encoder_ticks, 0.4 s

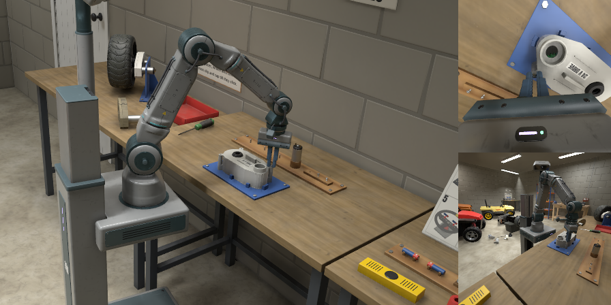R joints 19 18 7 112 -2 51 121, 495 -97 81, 0 1 -100, -75 66 1, 8. Torso joints 448. Base. Camera -498 -1463 888, 47 78 -42, 87 -48 7
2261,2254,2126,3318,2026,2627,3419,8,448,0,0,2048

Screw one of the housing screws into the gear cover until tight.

2189,2255,2041,3318,2055,2625,3930,0,448,0,0,2048
